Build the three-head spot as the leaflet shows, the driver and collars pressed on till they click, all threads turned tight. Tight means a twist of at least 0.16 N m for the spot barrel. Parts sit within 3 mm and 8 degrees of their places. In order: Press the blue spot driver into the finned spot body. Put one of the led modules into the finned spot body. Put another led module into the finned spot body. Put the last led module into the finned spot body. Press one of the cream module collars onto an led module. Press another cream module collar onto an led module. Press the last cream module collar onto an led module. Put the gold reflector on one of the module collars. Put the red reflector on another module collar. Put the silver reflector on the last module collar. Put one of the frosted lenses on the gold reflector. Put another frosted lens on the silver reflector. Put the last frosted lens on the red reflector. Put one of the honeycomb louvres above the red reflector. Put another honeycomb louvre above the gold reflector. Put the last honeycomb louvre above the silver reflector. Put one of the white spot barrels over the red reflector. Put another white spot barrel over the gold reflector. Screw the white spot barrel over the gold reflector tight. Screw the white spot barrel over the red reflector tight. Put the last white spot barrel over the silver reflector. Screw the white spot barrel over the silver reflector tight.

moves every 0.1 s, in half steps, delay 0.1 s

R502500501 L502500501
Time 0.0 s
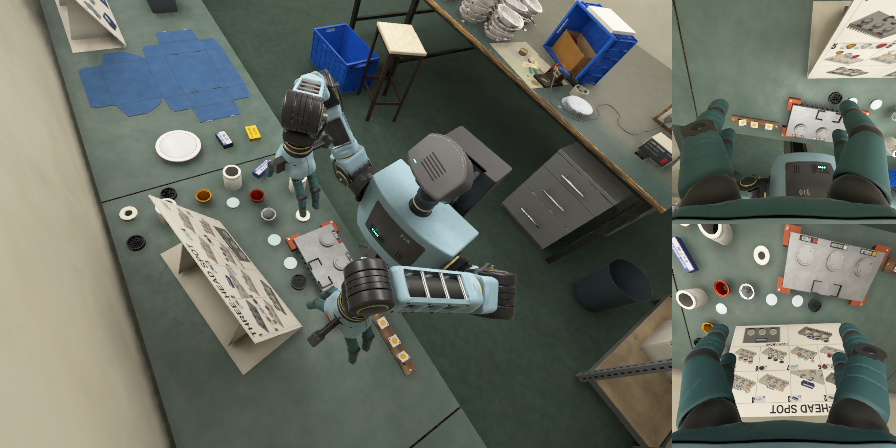C557 R505652368500600500565500424112t519434631i519566631m481566631r481434631e517635434 L535661293500600500434500576112t519566631i519434631m481434631r481566631e605634306

E510505
E532515
E558527
E571534
E561529
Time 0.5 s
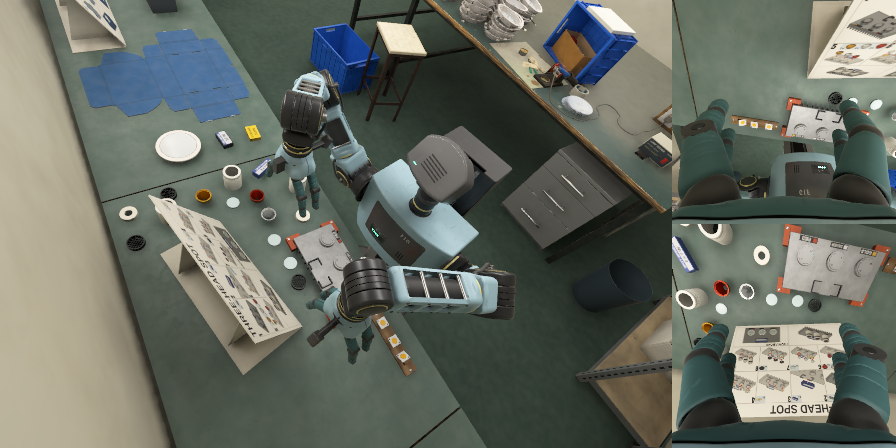C557 R505653368500600500565500424112t519434631i519566631m481566631r481434631e517635434 L534661293500600500435500576112t519566631i519434631m481434631r481566631e604634306

hold
hold
hold
hold
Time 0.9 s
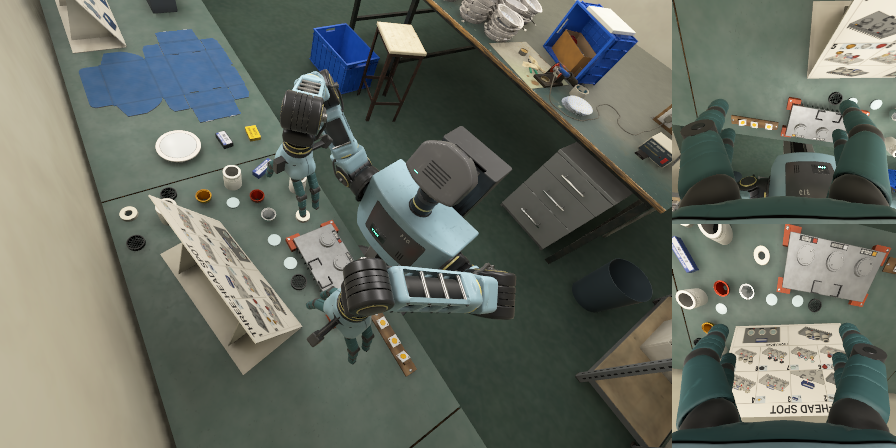C557 R505653368500600500565500424112t519434631i519566631m481566631r481434631e517635434 L534661293500600500435500576112t519566631i519434631m481434631r481566631e604634306

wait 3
R503496500 L504496501
R503490500e500492497 L504490501e498492499
R504480501e500480497 L503480500e498482499
R504468501e498468499 L503468500e498468499
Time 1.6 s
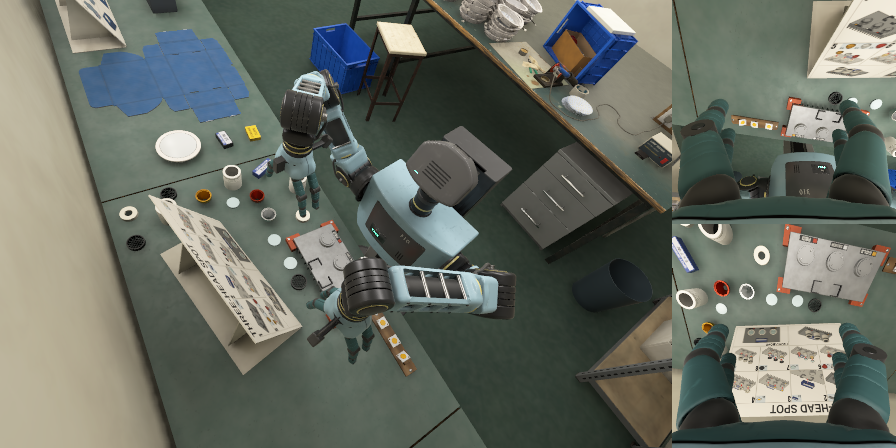C557 R505652368500600500565500424112t519434631i519566631m481566631r481434631e517635434 L535661293500600500435500576112t519566631i519434631m481434631r481566631e604634306

R503456503e498456499 L502456501e498458499
R502446501e500448497 L502446501e497450500
R502436501e502442494 L502436501e493448502
R503432500e504442493 L503434500e492448503
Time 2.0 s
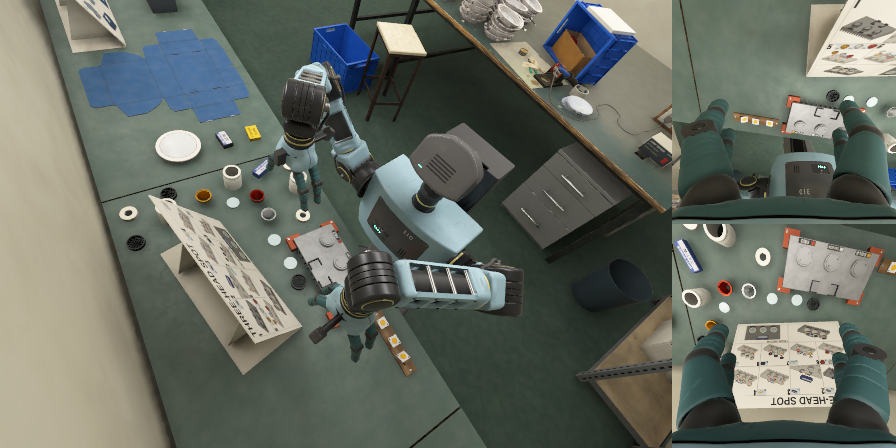C557 R505646368500600500565500424112t519434631i519566631m481566631r481434631e517628434 L534654293500600500435500576112t519566631i519434631m481434631r481566631e604628306

R503436500e502444494 L503438500e493448502
R503442500e500446497 L504444501e497448500
R503446500e498446499 L503446500e498448499
R502446501e498446499 L502444501e498448499
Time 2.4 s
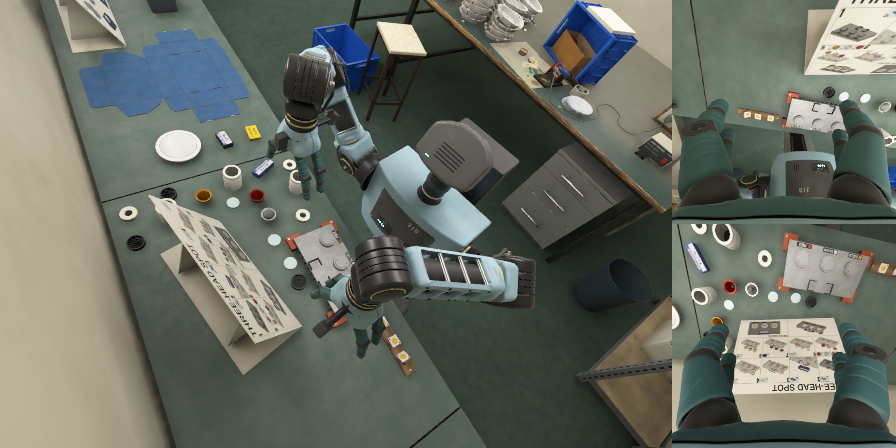C557 R505635368500600500565500424112t519434631i519566631m481566631r481434631e518619433 L534644293500600500435500576112t519566631i519434631m481434631r481566631e604619306

R502444501e500446497 L502442501e497446500
R502446501e498446499 L503444503e498446499
R504444501e500446497 L504444501e498446499
R504446501e498446499 L503448500e498446499
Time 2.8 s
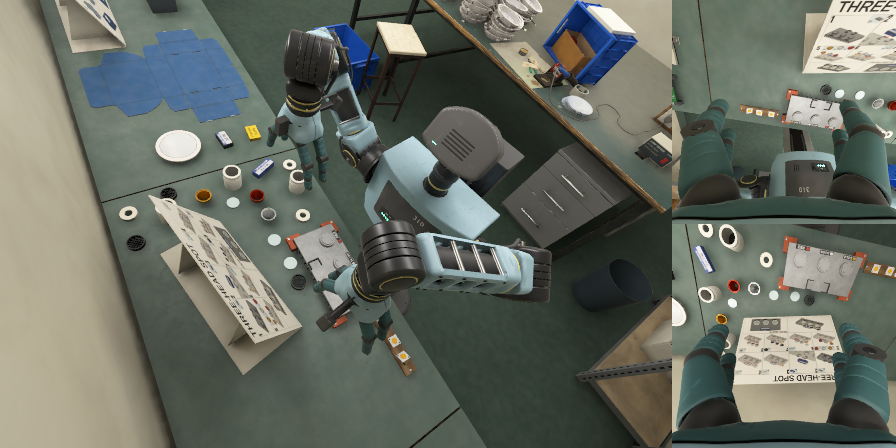C557 R505626368500600500565500424112t519434631i519566631m481566631r481434631e517609433 L534634293500600500435500576112t519566631i519434631m481434631r481566631e604610306

R504444501e500446497 L503446500e497446500
R503444500e500446497 L503444500e497448500
R502446501e500446497 L503446500e497448500
R502446501e500446497 L503446500e497448500
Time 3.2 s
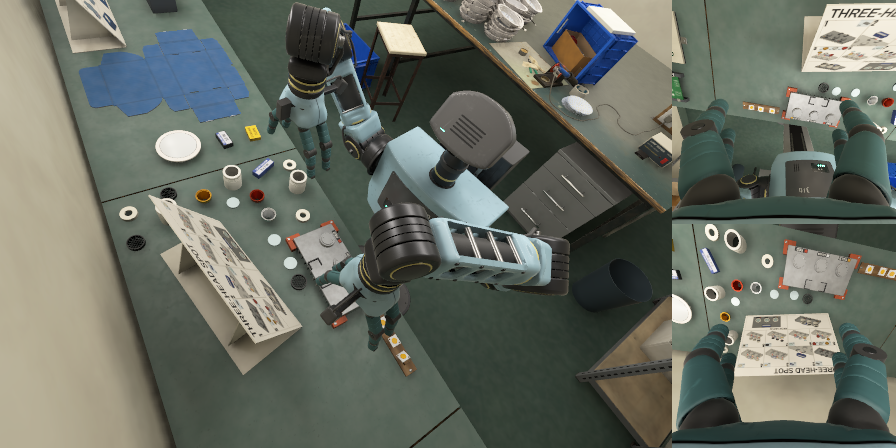C557 R505617368500600500565500424112t519434631i519566631m481566631r481434631e517600433 L534625293500600500435500576112t519566631i519434631m481434631r481566631e604600307

R502446501e498446499 L503446500e498448499
R503446500e498446499 L503446503e498446499
R504444501e498446499 L503444503e498446499
R504444501e498446499 L503444503e498446499
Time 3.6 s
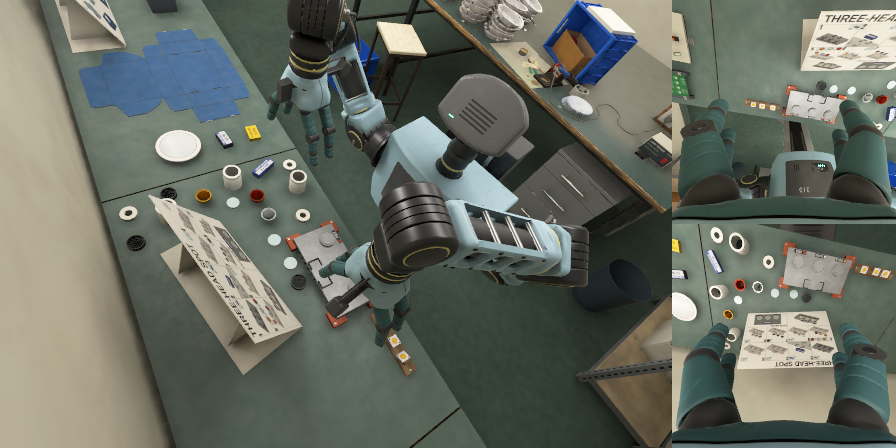C557 R505609368500600500565500424112t519434631i519566631m481566631r481434631e517591433 L534617293500600500435500576112t519566631i519434631m481434631r481566631e604591306

R504444501e500444497 L503444500e497446500
R503446500e498446499 L503446500e498446499
R503446500e498446499 L503446500e498446499
R502450501e497446500 L504450501e501446498
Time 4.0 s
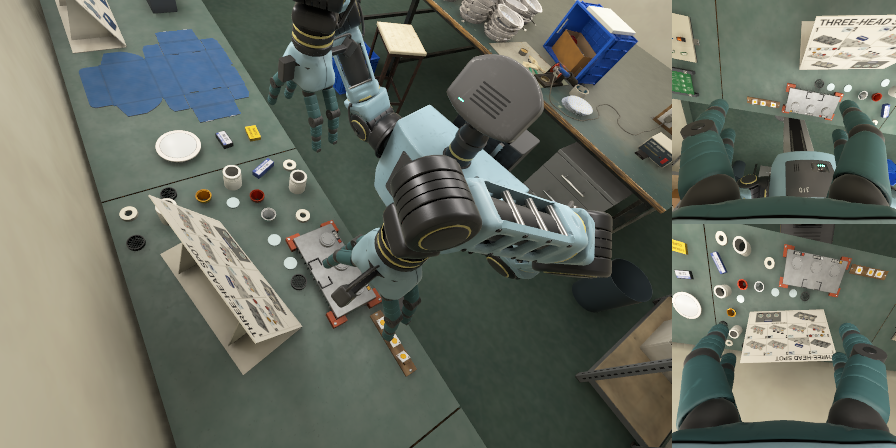C557 R505598368500600500565500424112t519434631i519566631m481566631r481434631e517582433 L534607293500600500435500576112t519566631i519434631m481434631r481566631e604582306

R502456501e496450505 L504458501e504446495
R503468503e497462503 L504468501e503458497
R504480501e497476500 Le500476497
L502490501
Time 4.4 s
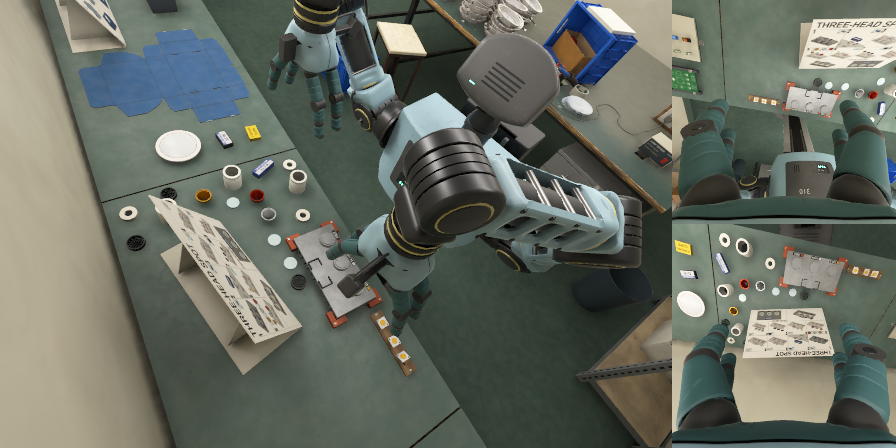C557 R505591368500600500565500424112t519434631i519566631m481566631r481434631e517574434 L535600293500600500435500576112t519566631i519434631m481434631r481566631e605573306

L502496501
hold
hold
hold
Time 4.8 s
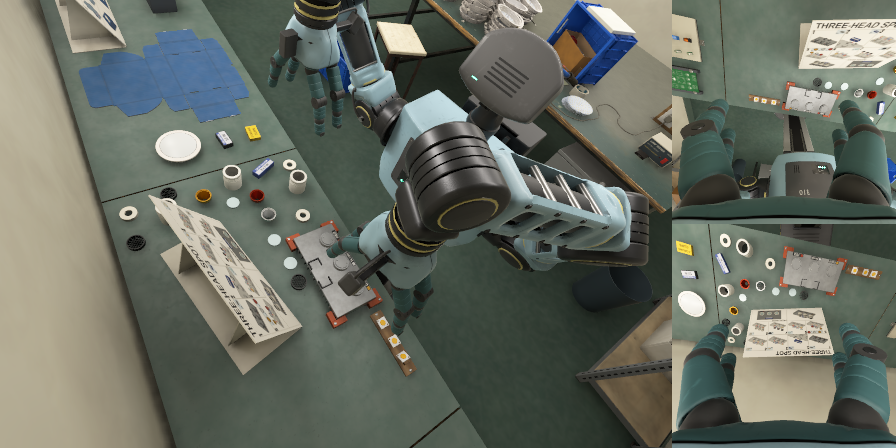C557 R505590368500600500565500424112t519434631i519566631m481566631r481434631e517572434 L534599293500600500435500576112t519566631i519434631m481434631r481566631e605572306

B499500499
B490503493
B476507483
B461511471
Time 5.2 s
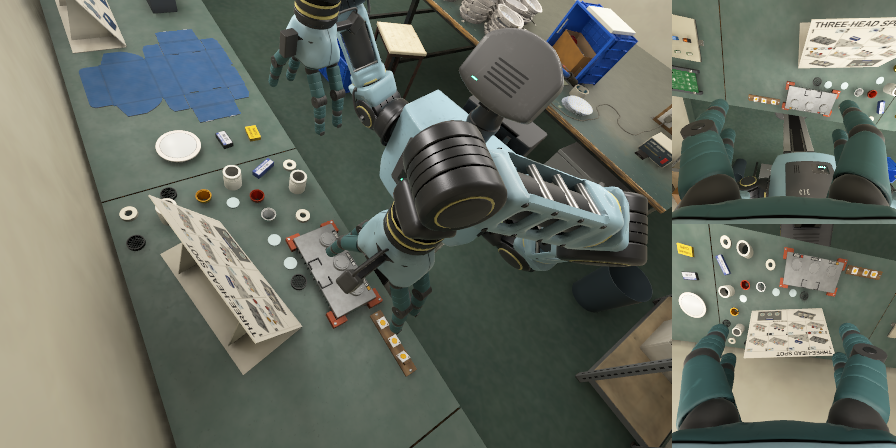C557 R506591369501600500564500423112t519434631i519566631m481566631r481434631e518572435 L534599294501600501435500576112t519566631i519434631m481434631r481566631e605572307

B451514463
B445516460
B446516461
B453514466
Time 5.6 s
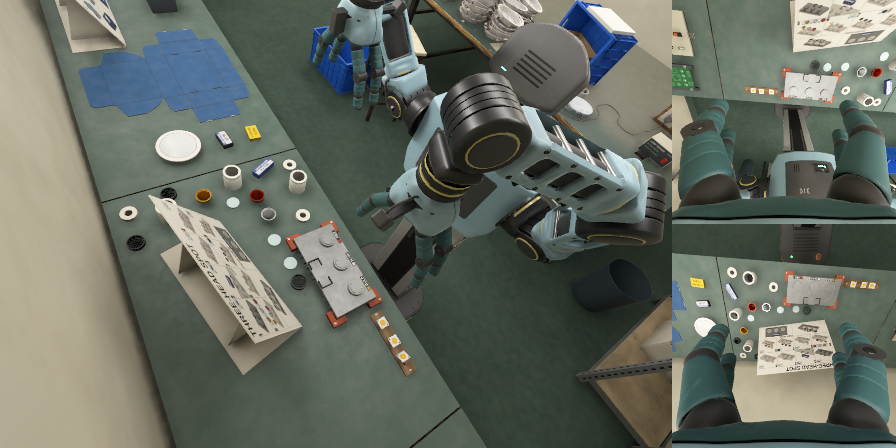C557 R526590390500600499556500417112t519434631i519566631m481566631r481434631e541572451 L546598312500600500444500583112t519566631i519434631m481434631r481566631e616571315

B465510474
B481505485
hold
hold
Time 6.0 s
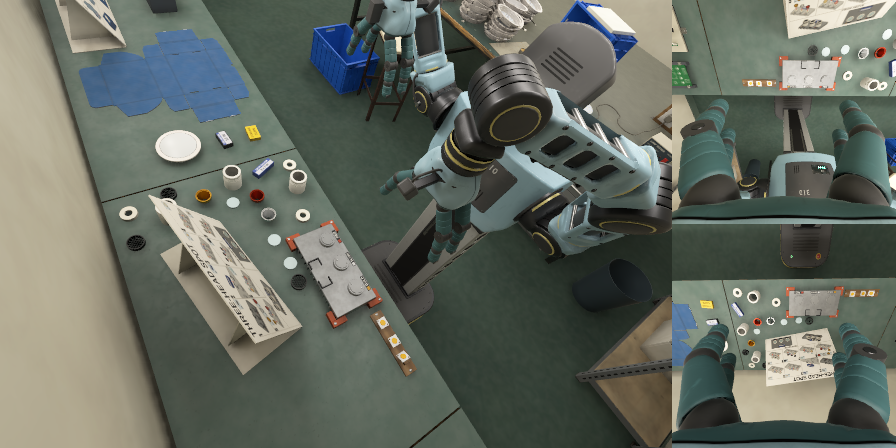C557 R539590400500600500550500413112t519434631i519566631m481566631r481434631e560572462 L554598321500600500449500586112t519566631i519434631m481434631r481566631e623572321

hold
hold
hold
hold
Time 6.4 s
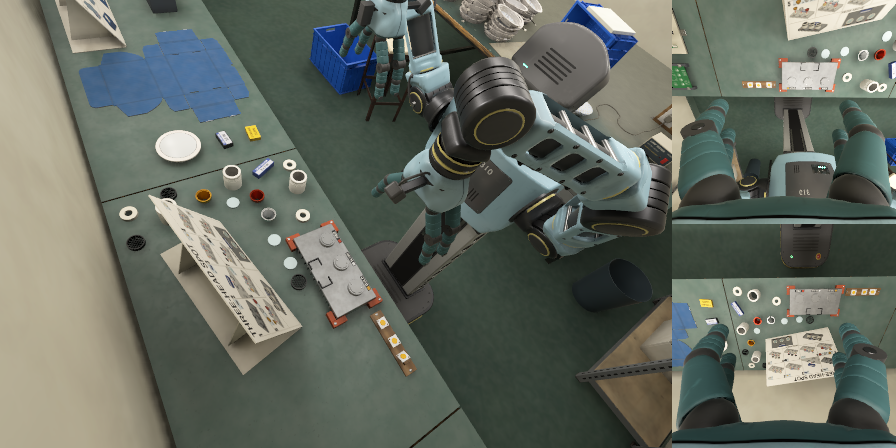C557 R536590399501600500550500414112t519434631i519566631m481566631r481434631e560572462 L551599320501600500449500586112t519566631i519434631m481434631r481566631e623572320

hold
hold
hold
hold
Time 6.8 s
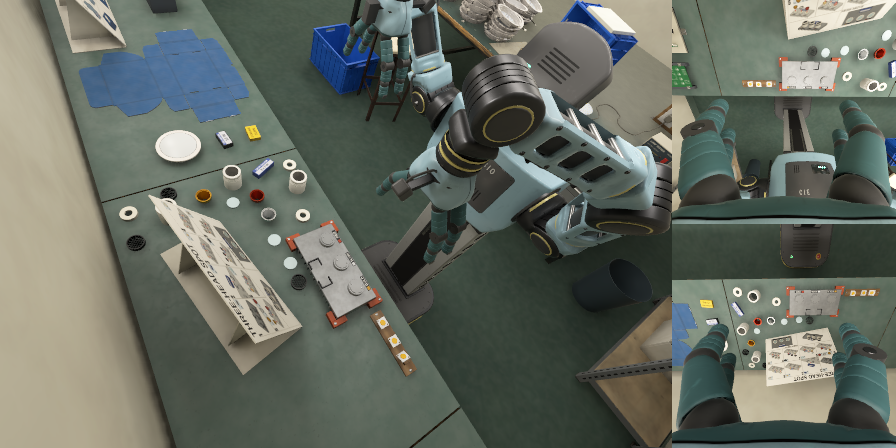C557 R537590399500600500550500414112t519434631i519566631m481566631r481434631e560572462 L552599320500600500449500586112t519566631i519434631m481434631r481566631e623572321

hold
hold
R503498502
R492500509499502502500
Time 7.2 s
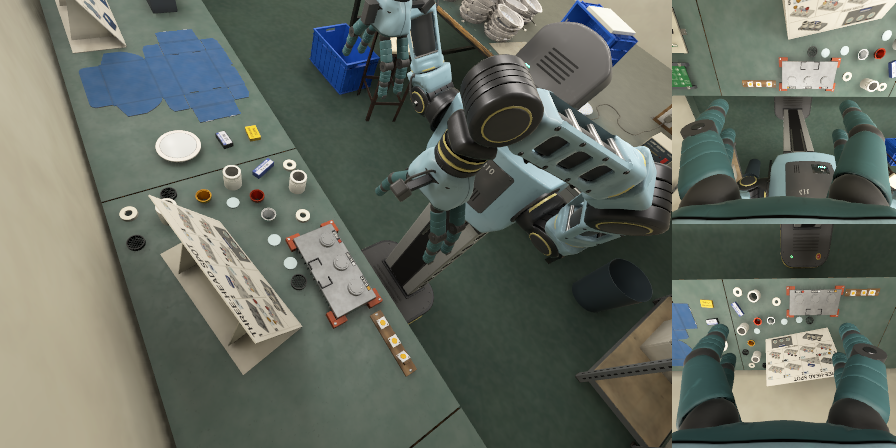C557 R537590399500600500550500414112t519434631i519566631m481566631r481434631e560572462 L552599320500600500449500586112t519566631i519434631m481434631r481566631e623572321

R469500528494506503500
R437502560490514506500e500516547
R402506603483520509500e504528572
R374522646481526509500e505544594
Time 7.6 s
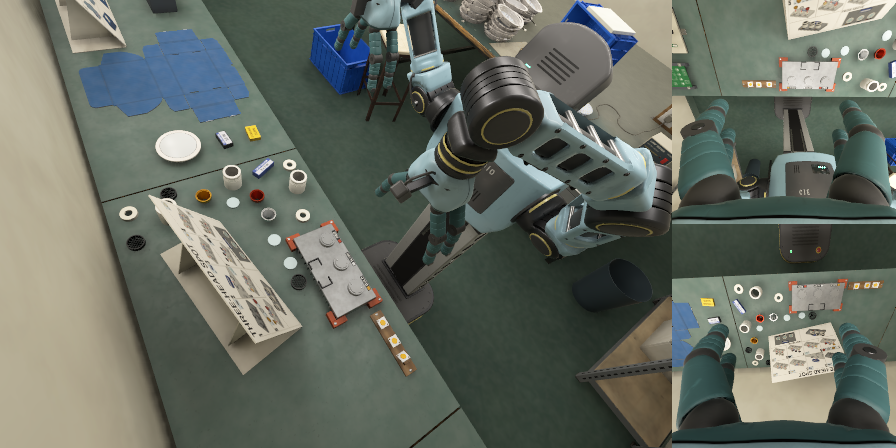C557 R530590405498600496546497411112t519434631i519566631m481566631r481434631e560574465 L552599320500600500449500586112t519566631i519434631m481434631r481566631e623572321

R355550686478528510500e503568613
R344590717479528508500e500594623
R346644734483522506500e497620624 L502500501
R355702730491514504500e491646611
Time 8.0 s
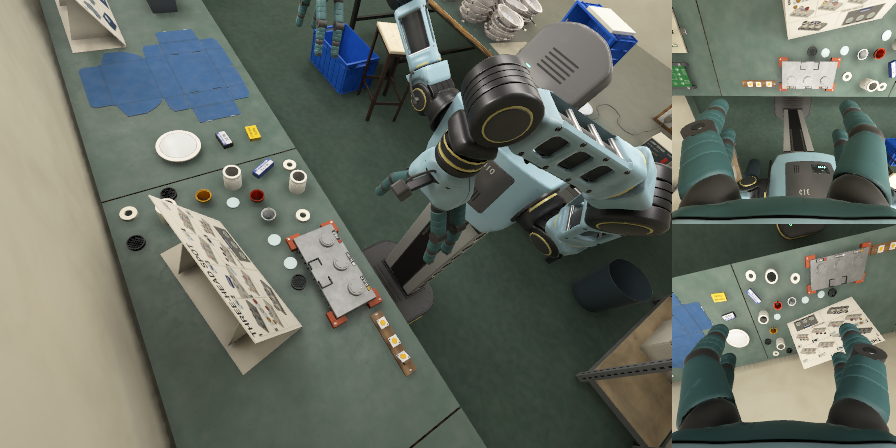C557 R506599435492598483532487406112t519434631i519566631m481566631r481434631e560584483 L552599320500600500449500586112t519566631i519434631m481434631r481566631e623572320

R377758701501502498500e485666589
R403800649512486495500e474680559
R430820584518468492500e465684528
R454816515522452494500e458676496 Le497500501
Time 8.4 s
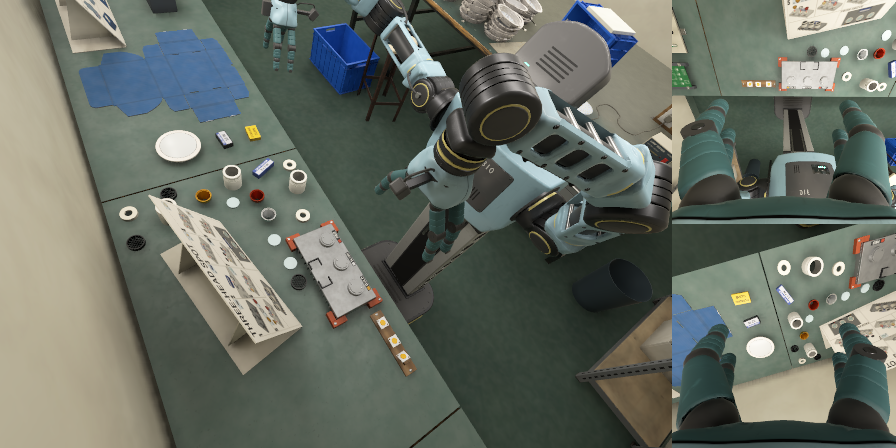C557 R487635466493598480530483406112t519434631i519566631m481566631r481434631e558610500 L552599321500600500449500586112t519566631i519434631m481434631r481566631e623572320

R475790455524438495500e457664470
R490750411523430500500e457640451
R500702386520428502500e457614440
R504652384515432506500
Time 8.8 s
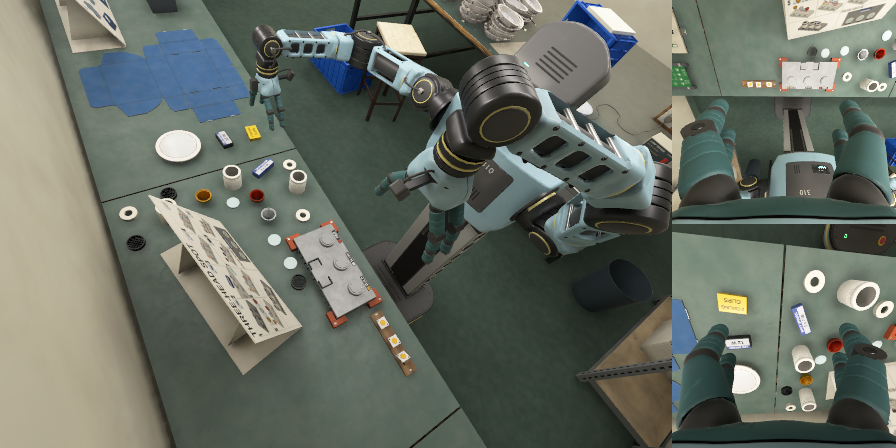C557 R481685465502600491558492419112t519434631i519566631m481566631r481434631e551638497 L552599320500600500449500586112t519566631i519434631m481434631r481566631e623572320

R506606399512444507500
R508564428508462507500
R506532459504480505500
hold
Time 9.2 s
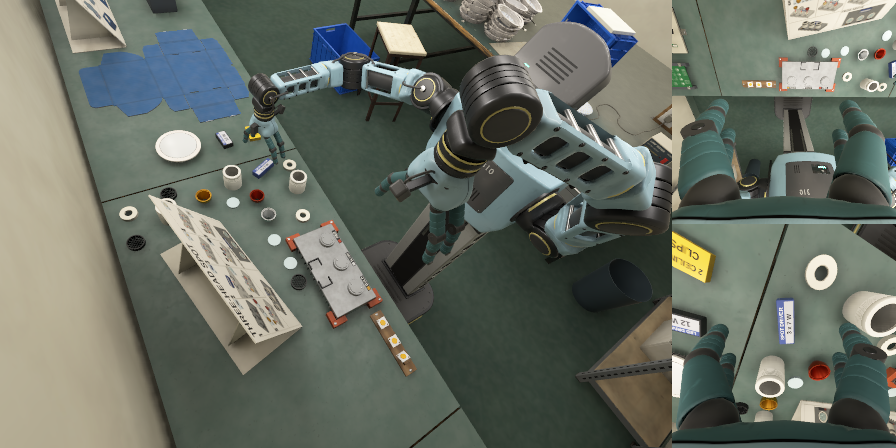C557 R481706448501600500582499442112t519434631i519566631m481566631r481434631e546650488 L552599320500600500449500586112t519566631i519434631m481434631r481566631e623572320

hold
hold
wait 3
R505498499
R507496500
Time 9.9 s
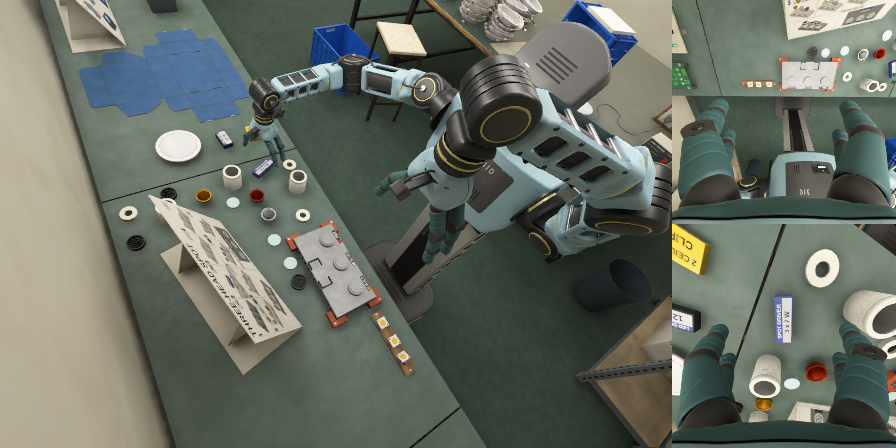C557 R481708446500600500584500445112t519434631i519566631m481566631r481434631e546652487 L552599320500600500449500586112t519566631i519434631m481434631r481566631e623572320

hold
hold
hold
R503522499t500503500i500497500m500497500r500503500
R503544499t500512500i500488500m500488500r500512500
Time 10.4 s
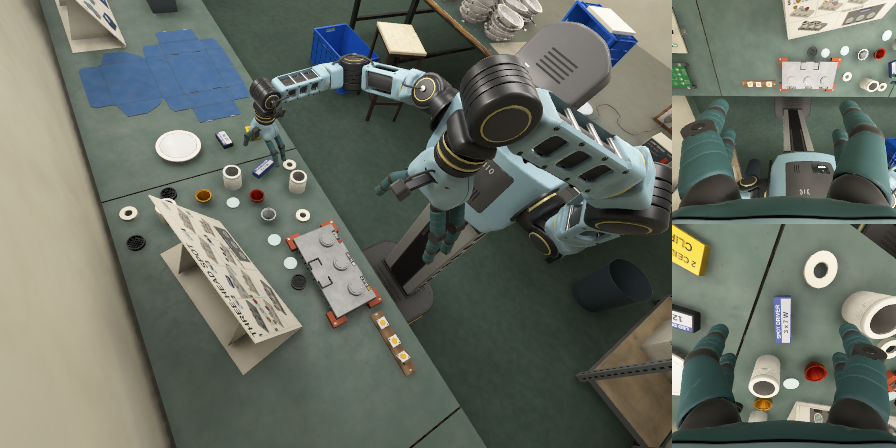C557 R481708446500600500584500445112t519434631i519566631m481566631r481434631e546651488 L552599320500600500449500586112t519566631i519434631m481434631r481566631e623572320

R503556499t500512500
R503550499t500511500i500489500m500489500r500511500
R503532499t500511500i500490500m500490500r500511500
Rt500511500i500489500m500489500r500511500
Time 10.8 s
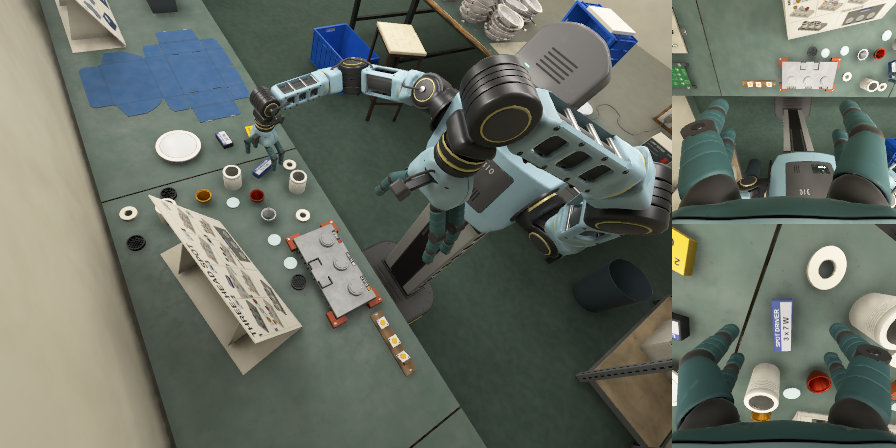C557 R481716446500600500584500445092t519446631i519554631m481554631r481445631e546654486 L552599320500600500449500586112t519566631i519434631m481434631r481566631e623572320

Rt500511500i500489500m500489500r500511500
Rt500511500i500490500m500490500r500510500
Rt500511500i500489500m500489500r500511500
Rt500509500i500489500m500489500r500511500
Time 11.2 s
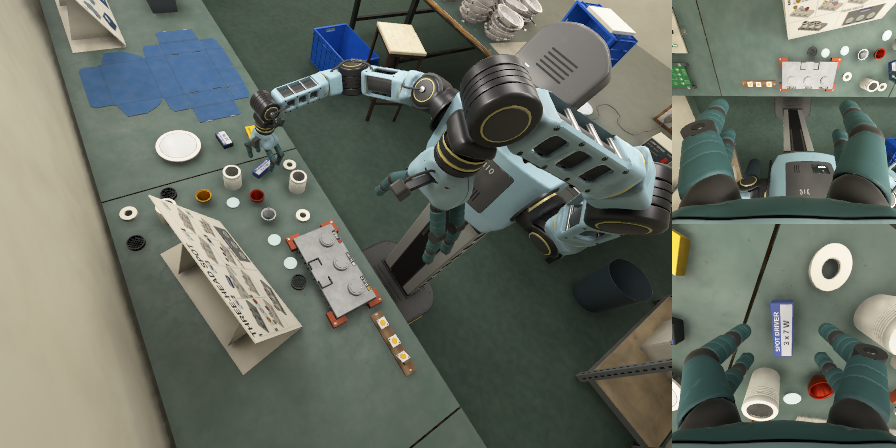C557 R481718446500600500584500445067t519460631i519543632m481543632r481457632e546655486 L552599320500600500449500586112t519566631i519434631m481434631r481566631e623572320

Rt500505500i500495500m500495500r500504500
Rt500503500i500495500m500495500r500505500
Rt500504499i500495499m500495499r500505499
Rt500501499i500498499m500498499r500502499
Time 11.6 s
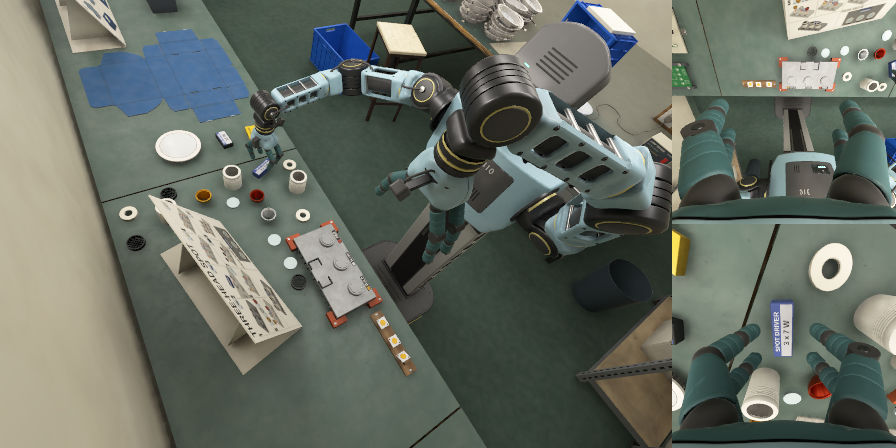C557 R481718446500600500584500445050t519468631i519534632m481534632r481466632e546655486 L552599320500600500449500586112t519566631i519434631m481434631r481566631e623572320

Ri500498500m500498500r500502500
R503506499t500499500
R501528498500498500500
R499548497
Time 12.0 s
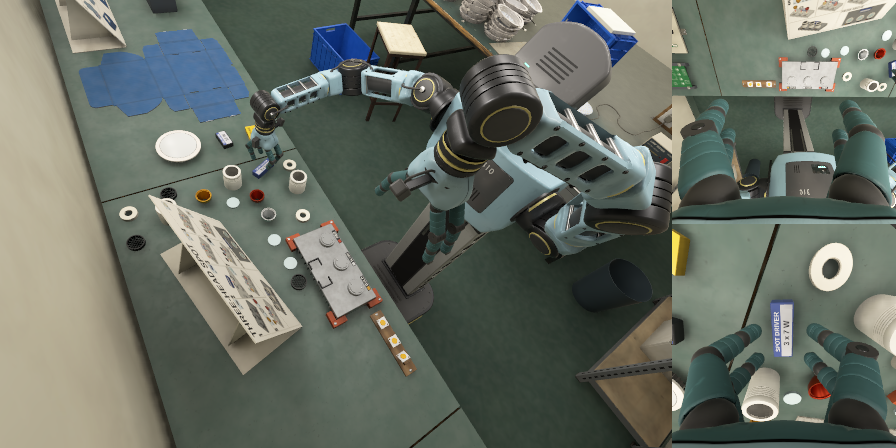C557 R481718446500600500584500445046t519469631i519531631m481531631r481469631e546655486 L552599320500600500449500586112t519566631i519434631m481434631r481566631e623572320

R499554497
R501546498
R503528499
hold
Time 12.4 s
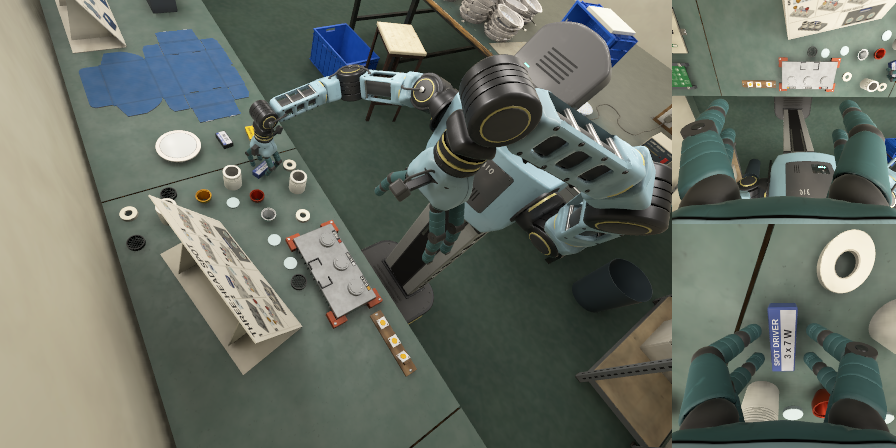C557 R481727445501600500584499446046t519469631i519531631m481531631r481469631e546658484 L552599320500600500449500586112t519566631i519434631m481434631r481566631e623572320

hold
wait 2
Rt500509501i500490500m500490500r500510500
Rt500512501i500488500m500488500r500512500
Rt500512500i500487500m500487500r500512500
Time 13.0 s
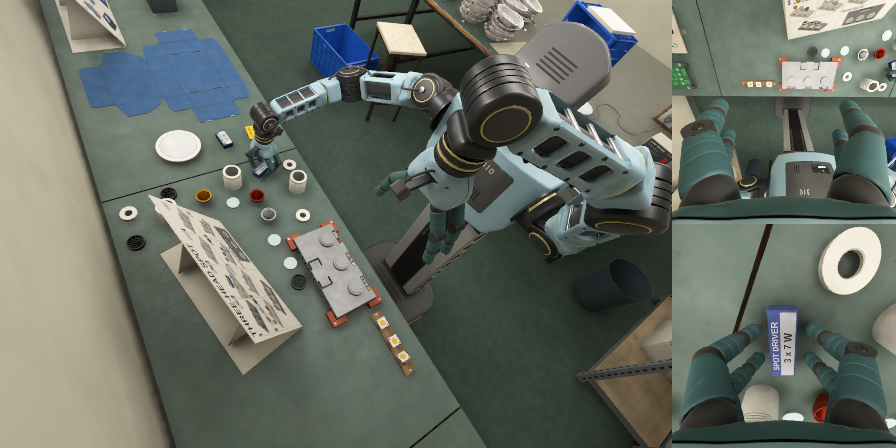C557 R481728445500600500584500446043t519471631i519530631m481530631r481470631e546659484 L552599320500600500449500586112t519566631i519434631m481434631r481566631e623572320

Rt500505498i500492498m500492498r500508498
Rt500511495i500481493m500482493r500519493
Rt500519492i500470486m500471486r500529486
R505488496t500521491i500468484m500468484r500532484
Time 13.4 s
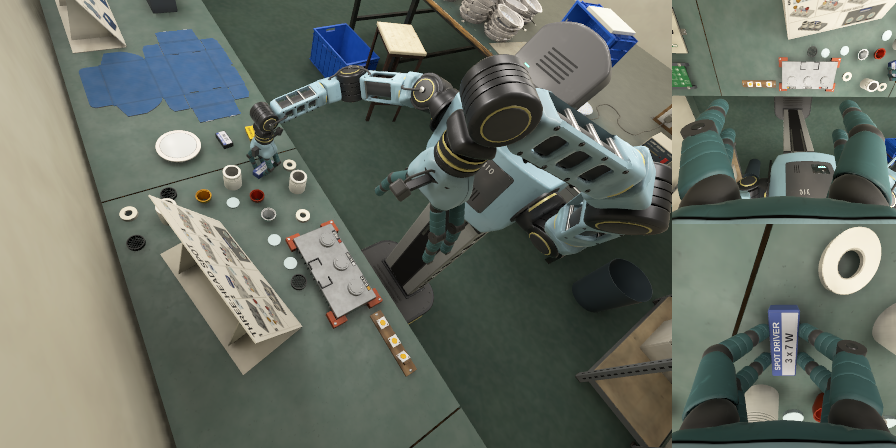C557 R481728445500600500584500446026t519479631i519521632m481521632r481479632e546659484 L552599320500600500449500586112t519566631i519434631m481434631r481566631e623572320

R508462491499496502500
R516440472499488502500
R532434438500474500500
R547444405500464500500t500519492
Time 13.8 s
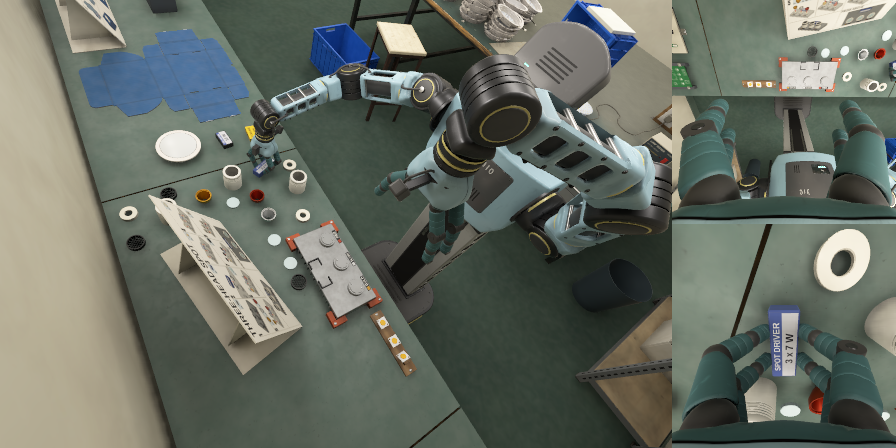C557 R482724444500600500585500448024t519480630i519520631m481520631r481480631e546657485 L552599320500600500449500586112t519566631i519434631m481434631r481566631e623572320

R557460383500456500500
R563474374500454500500
R565484374500452500500
R568490373500454500500
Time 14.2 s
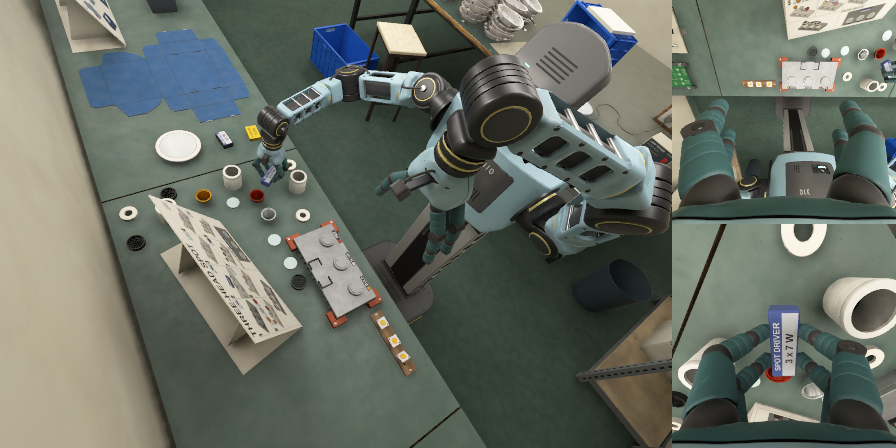C557 R490716427499600500595501468024t519480630i519520631m481520631r481480631e544658481 L552599320500600500449500586112t519566631i519434631m481434631r481566631e623572320

R570492374500456500500
R570496374498460499500
R572496373498462499500
R573498376498462499500
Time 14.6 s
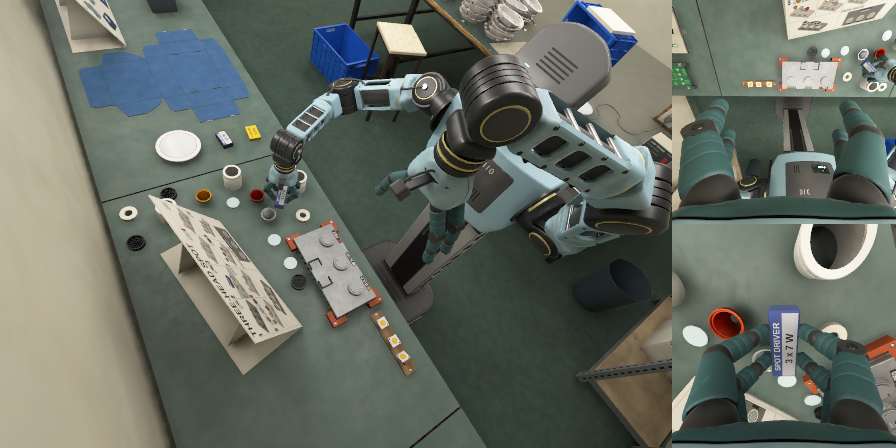C557 R501715405499600500600501494024t519480630i519520631m481520631r481480631e541663471 L552599320500600500449500586112t519566631i519434631m481434631r481566631e623572321

R573496376500462500500
R575496377500464500500
R575496377500464500500
R575496377498464499500
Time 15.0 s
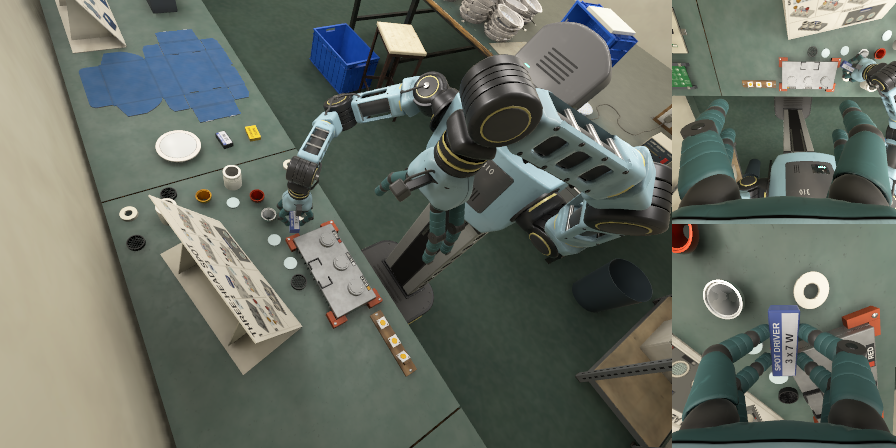C557 R511715387500600500599500513024t519480630i519520631m481520631r481480631e539667456 L552599320500600500449500586112t519566631i519434631m481434631r481566631e623572321

R575496377498464499500
R574496379498464499500
R570496386500466500500
R563496398499470502500
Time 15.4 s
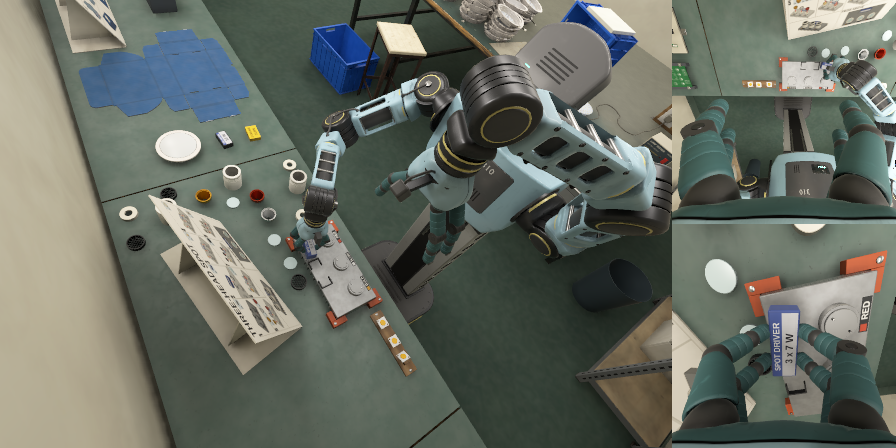C557 R523715366500600500594500533024t519480630i519520631m481520631r481480631e539669438 L552599320500600500449500586112t519566631i519434631m481434631r481566631e623572321

R549496420499476502500
R535496444497484501500
R519498472
R509498489498496499500
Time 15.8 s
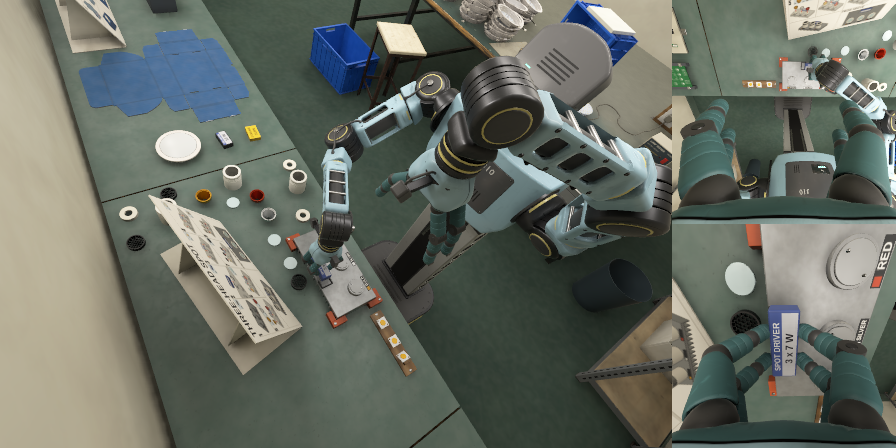C557 R533714348500600501587500549024t519480630i519520631m481520631r481480631e541667424 L552599320500600500449500586112t519566631i519434631m481434631r481566631e623572321

hold
hold
hold
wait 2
R501500503
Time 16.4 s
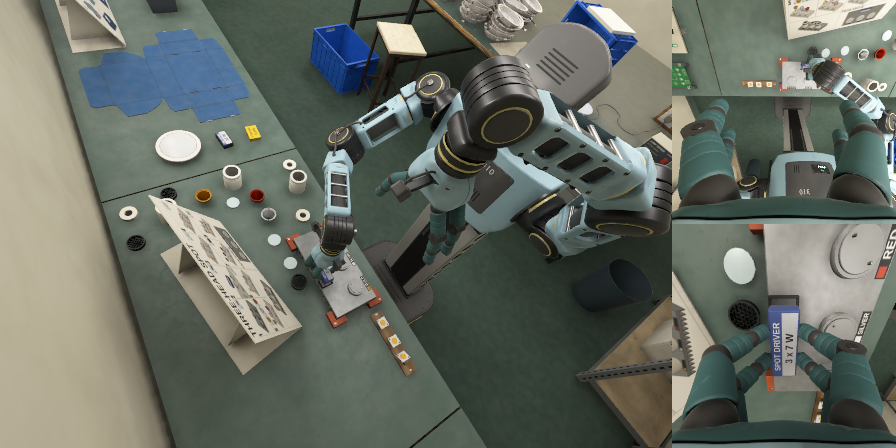C557 R534714347500600500586500551024t519480630i519520631m481520631r481480631e542667423 L552599320500600500449500586112t519566631i519434631m481434631r481566631e623572321

R500500504t500518494i500468484
hold
hold
hold
R502514501
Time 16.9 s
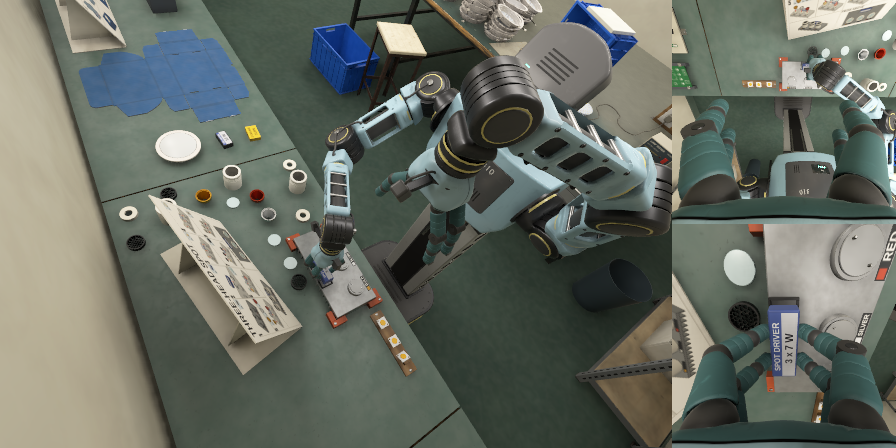C557 R534714347500600500586500551024t519480630i519520631m481520631r481480631e541667423 L552599320500600500449500586112t519566631i519434631m481434631r481566631e623572321

R502526501499500502500
R502534501
R502528501
R502518501
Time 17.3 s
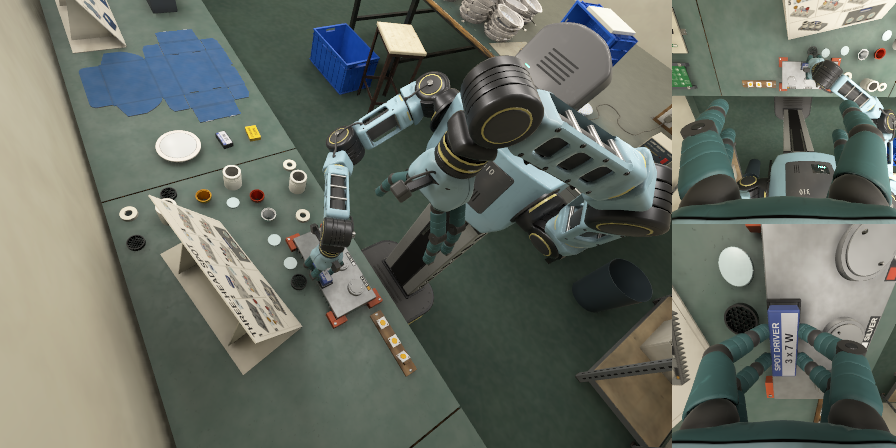C557 R534718347500600500586500551024t519480630i519520631m481520631r481480631e542668423 L552599320500600500449500586112t519566631i519434631m481434631r481566631e623572321

hold
hold
hold
R502510501t500528486i500457471m500457472r500543472
R502518501t500534481i500452461m500452462r500549462
